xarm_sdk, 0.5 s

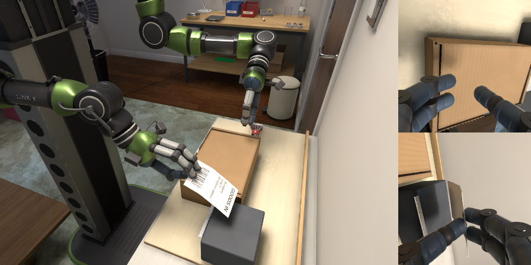R 429 -175 959, 96 0 -28, 28 -1 96, 0, tips 0 -6 144, 12 7 146, -12 7 146. L 488 103 930, 0 -47 -88, 0 -88 47, 20, tips 0 19 146, 12 -18 147, -12 -18 146. Base. Camera 584 -501 1333, -30 74 -60, 93 37 -2
right.set_servo_cartesian([429.4, -175.5, 959.1, 106.4, -0.3, 89.8])
right.set_gripper_position(0)
right.move_thumb(0.0, -6.2, 144.1)
right.move_index(11.5, 6.6, 146.4)
right.move_middle(-11.5, 6.6, 146.0)
left.set_servo_cartesian([488.0, 102.6, 929.7, 152.1, 0.1, 0.0])
left.set_gripper_position(135)
left.move_thumb(0.0, 19.0, 145.6)
left.move_index(11.5, -18.0, 146.9)
left.move_middle(-11.5, -18.2, 146.4)
base.move(0.0, 0.0, 0.0)

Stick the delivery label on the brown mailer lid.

right.set_servo_cartesian([427.4, -47.8, 961.4, 103.3, -0.3, 89.7])
right.move_thumb(0.0, 1.1, 140.9)
right.move_index(11.5, -1.4, 142.4)
right.move_middle(-11.5, -1.4, 143.0)
left.set_servo_cartesian([488.4, 102.1, 929.6, 152.2, 0.1, 0.0])
left.set_gripper_position(134)
left.move_thumb(0.0, 18.9, 145.6)
left.move_index(11.5, -18.3, 147.1)
left.move_middle(-11.5, -17.6, 146.6)
base.move(0.0, -0.1, 0.0)
